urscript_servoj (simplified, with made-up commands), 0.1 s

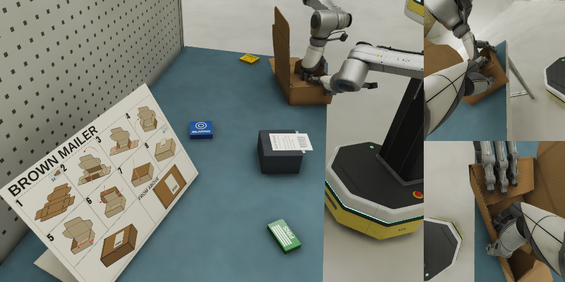R joints 64 35 -79 112 65 -83 65, 499 -37 883, -50 -24 -83, 76 35 -55, 42, tips 14 22 134, 25 79 136, 7 81 135, -11 80 131. L joints 51 55 -61 100 111 -55 -61, 568 152 886, -2 -16 -99, 15 98 -16, 56, tips 26 -88 116, 37 -156 101, 6 -164 112, -24 -155 107. Torso joints 783. Base. Camera 1214 1033 1540, -19 -75 -63, -97 24 0
right: servoj([1.1210, 0.6180, -1.3785, 1.9590, 1.1328, -1.4400, 1.1315])
right: rq_move(152)
right: set_thumb([0.014, 0.022, 0.134])
right: set_index([0.025, 0.079, 0.136])
right: set_middle([0.007, 0.081, 0.135])
right: set_ring([-0.011, 0.080, 0.131])
left: servoj([0.8869, 0.9565, -1.0572, 1.7471, 1.9303, -0.9580, -1.0642])
left: rq_move(117)
left: set_thumb([0.026, -0.088, 0.116])
left: set_index([0.037, -0.156, 0.101])
left: set_middle([0.006, -0.164, 0.112])
left: set_ring([-0.024, -0.155, 0.107])
set_torso([0.783])
set_base([0.000, 0.000, 0.0000])

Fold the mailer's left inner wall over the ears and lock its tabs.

right: servoj([1.1135, 0.6103, -1.3856, 1.9342, 1.1469, -1.4344, 1.1133])
right: rq_move(100)
right: set_thumb([0.014, 0.023, 0.134])
right: set_index([0.029, 0.103, 0.136])
right: set_middle([0.007, 0.101, 0.138])
left: servoj([0.8983, 0.9531, -1.0701, 1.7415, 1.9132, -0.9650, -1.0470])
left: rq_move(124)
left: set_index([0.036, -0.153, 0.107])
left: set_middle([0.006, -0.162, 0.115])
left: set_ring([-0.024, -0.153, 0.109])
set_torso([0.782])
set_base([0.000, 0.000, 0.0001])
